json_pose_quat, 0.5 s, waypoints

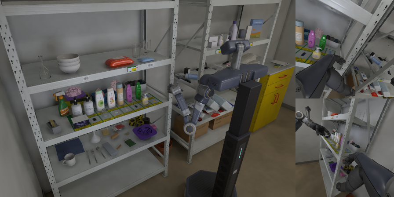R 383 -154 160, -9 55 -83, 68 65 35, 64, tips 15 7 124, 24 86 126, 6 86 126, -10 40 66, -22 39 60. L 388 211 211, 22 -84 -50, -97 -26 0, 90, tips 15 5 125, 24 -99 126, 6 -99 126, -10 -40 66, -22 -39 59. Base. Camera -787 1263 942, 74 -48 -47, -54 -84 0
{"right": {"position": [0.383, -0.154, 0.160], "rotation": [0.143, -0.338, -0.896, -0.251], "gripper": 0.064, "thumb": [0.015, 0.007, 0.124], "index": [0.024, 0.086, 0.126], "middle": [0.006, 0.086, 0.126], "ring": [-0.010, 0.040, 0.066], "little": [-0.022, 0.039, 0.060]}, "left": {"position": [0.388, 0.211, 0.211], "rotation": [0.305, 0.687, -0.527, 0.396], "gripper": 0.090, "thumb": [0.015, 0.005, 0.125], "index": [0.024, -0.099, 0.126], "middle": [0.006, -0.099, 0.126], "ring": [-0.010, -0.040, 0.066], "little": [-0.022, -0.039, 0.059]}, "base": [0.000, 0.000, 0.000]}

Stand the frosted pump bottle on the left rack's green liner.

{"right": {"position": [0.383, -0.151, 0.160], "rotation": [0.143, -0.338, -0.896, -0.249], "index": [0.023, 0.086, 0.126], "little": [-0.021, 0.039, 0.059]}, "left": {"position": [0.387, 0.215, 0.210], "rotation": [0.306, 0.687, -0.526, 0.397], "gripper": 0.091, "thumb": [0.015, 0.007, 0.124], "index": [0.024, -0.099, 0.125], "little": [-0.021, -0.039, 0.059]}, "base": [-0.001, -0.034, -0.001]}
